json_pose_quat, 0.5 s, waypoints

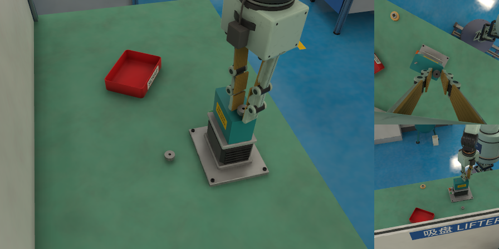R 515 422 203, 0 0 -100, -100 -8 0, 32. Base. Camera 102 818 732, 58 -36 -73, -50 -87 3
{"arm": {"position": [0.515, 0.422, 0.203], "rotation": [0.000, -0.735, 0.678, 0.001], "gripper": 0.032}, "base": [0.000, 0.000, 0.000]}

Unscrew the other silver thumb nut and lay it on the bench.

{"arm": {"position": [0.515, 0.423, 0.203], "rotation": [0.001, -0.409, 0.912, 0.001]}}
